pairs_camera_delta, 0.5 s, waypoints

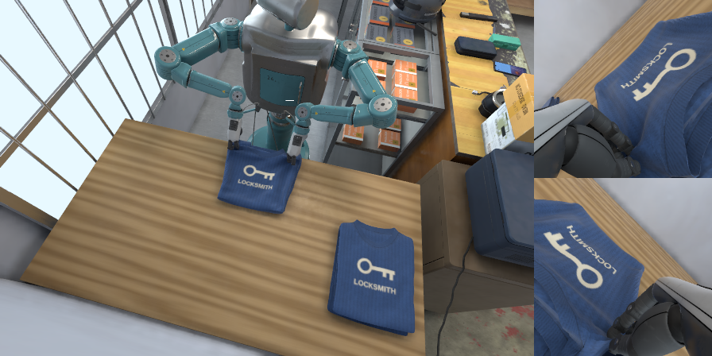R -133 -139 1209, -4 49 87, -24 84 -48, 0, tips 12 39 125, 22 48 125, 2 51 124. L 105 -81 1210, -4 49 87, 24 -84 48, 2, tips 16 -37 124, 21 -54 126, 3 -53 125. Base. Camera 1045, 4 -49 -87

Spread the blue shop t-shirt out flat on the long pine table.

R: position x=+0 y=+0 z=+1 rotation rx=+0.1 ry=+0.0 rz=+0.1 thumb thumb_x=+9 thumb_y=+41 thumb_z=-23 index index_x=-5 index_y=-26 index_z=-15 middle middle_x=+3 middle_y=-11 middle_z=-6 | L: position x=+0 y=+1 z=+3 grip=-2 thumb thumb_x=+2 thumb_y=-27 thumb_z=-12 index index_x=-2 index_y=+17 index_z=-8 middle middle_x=+2 middle_y=+4 middle_z=-3 | base forward=+1 left=+0 turn_left=+0.0
